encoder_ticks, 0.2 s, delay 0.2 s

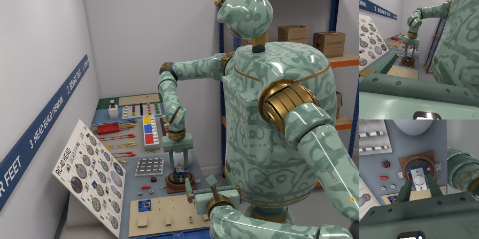R joints 87 45 -113 133 -141 89 -24, 300 -172 87, 0 -1 -100, -100 -2 0, 41. L joints -21 60 -10 129 158 -60 93, 243 144 208, 2 -100 -1, -100 -2 0, 110. Torso joints 376. Base. Camera 380 923 718, -8 -92 -37, -99 11 -7
3035,2559,760,3563,439,3056,1774,41,1805,2732,1932,3513,3842,1367,3110,110,376,0,0,2048

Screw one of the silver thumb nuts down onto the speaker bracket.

3062,2554,776,3562,475,3067,1744,24,1805,2732,1932,3513,3842,1367,3110,110,376,0,0,2048
